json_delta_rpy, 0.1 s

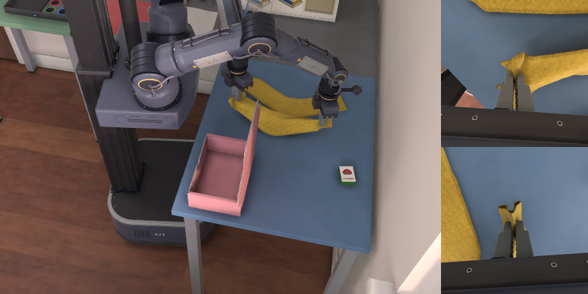R 607 -150 65, 1 1 -100, 16 -99 0, 4. L 315 -47 65, 0 0 -100, 68 -73 0, 3. Base. Camera 314 -1235 1257, -3 63 -78, 100 5 0

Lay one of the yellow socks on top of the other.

{"right": {"position": {"x": 7.9, "y": 18.2, "z": 3.9}, "rotation": {"roll": 0.1, "pitch": -1.3, "yaw": 0.5}, "grip": 0.02}, "left": {"position": {"x": 8.7, "y": 13.6, "z": 3.3}, "rotation": {"roll": -0.1, "pitch": 0.2, "yaw": 0.6}, "grip": 0.02}}
